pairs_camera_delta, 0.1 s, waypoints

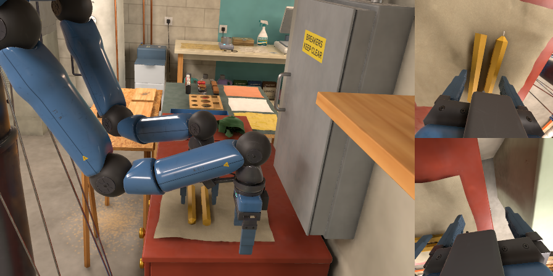R 83 227 883, -6 91 40, 5 40 -91, 94. L -25 171 1057, -6 91 40, -100 -3 -7, 75. Base. Camera 1530, 6 -91 -40

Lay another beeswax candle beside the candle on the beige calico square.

R: position x=+0 y=+0 z=+0 | L: position x=-1 y=+10 z=+5 rotation rx=+0.3 ry=-0.1 rz=+0.3 | base forward=+0 left=+0 turn_left=+0.0
